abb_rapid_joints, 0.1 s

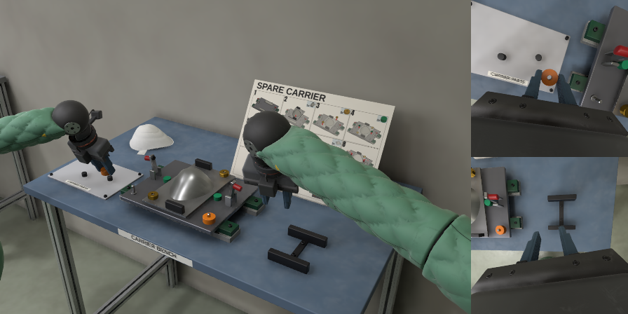R joints 105 40 -86 115 -94 86 62, 732 -63 175, 38 10 -92, 25 -97 0, 37. L joints 92 77 -81 116 -103 83 46, 726 493 75, 41 5 -91, 13 -99 0, 31. Torso joints 474. Base. Camera 12 -466 726, 72 51 -48, 57 -82 -1
T_ROB_R: MoveAbsJ [105.4,39.6,-85.7,114.6,-94.2,86.3,61.7], vmax, fine, tool0;
T_ROB_R: g_MoveTo 36.7;
T_ROB_L: MoveAbsJ [91.6,76.9,-80.6,115.5,-102.6,82.5,46.1], vmax, fine, tool0;
T_ROB_L: g_MoveTo 30.7;
Set_torso [474.0];
Set_base [0.0,0.0,0.0];

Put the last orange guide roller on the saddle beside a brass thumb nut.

T_ROB_R: MoveAbsJ [105.5,39.5,-85.6,114.6,-94.1,86.4,61.7], vmax, fine, tool0;
T_ROB_L: MoveAbsJ [92.9,73.5,-80.1,118.4,-102.9,86.0,53.2], vmax, fine, tool0;
T_ROB_L: g_MoveTo 21.8;
Set_torso [472.6];
